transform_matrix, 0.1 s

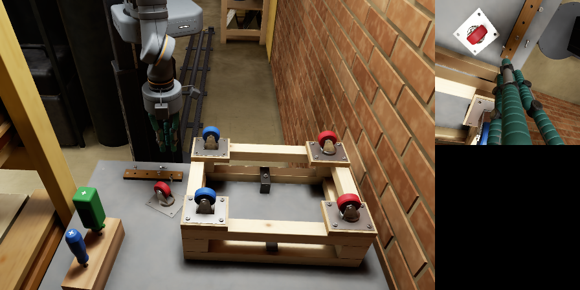R 519 -89 155, 0 0 -100, -76 -65 0, 21. Base. Camera 1233 -269 775, -69 33 -65, 42 91 1
matrix: 0.646 -0.763 -0.004 0.519 -0.763 -0.646 -0.001 -0.089 -0.002 0.004 -1.000 0.155; gripper: 0.021
base: 0.000 0.000 0.000

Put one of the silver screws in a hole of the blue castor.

matrix: 0.646 -0.763 -0.004 0.519 -0.763 -0.646 -0.001 -0.089 -0.001 0.004 -1.000 0.140
